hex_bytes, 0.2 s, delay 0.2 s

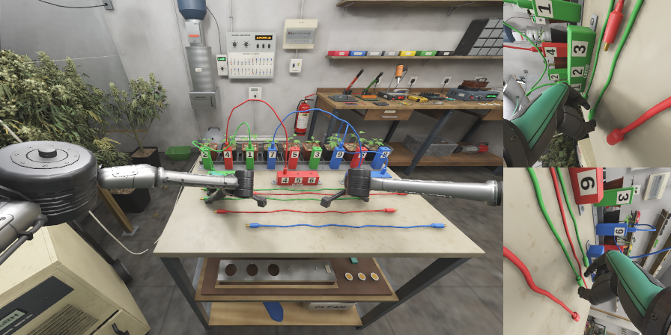R 395 426 429, 71 71 1, -2 0 100, 12, tips 15 28 125, 16 66 125, 6 44 74, -10 40 66, -22 39 60. L -152 434 427, -71 70 -3, 5 0 -100, 12, tips 15 -28 124, 15 -66 126, 7 -43 74, -10 -40 66, -21 -39 59. Base. Head 0 28. Camera 449, 0 58 81, 100 0 0

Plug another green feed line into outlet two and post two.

8107BA80D800800800E0D800800800800800800800800800800800800800800800800800800800800800DF8800800800800800800800800800800800800800800800800800800800800
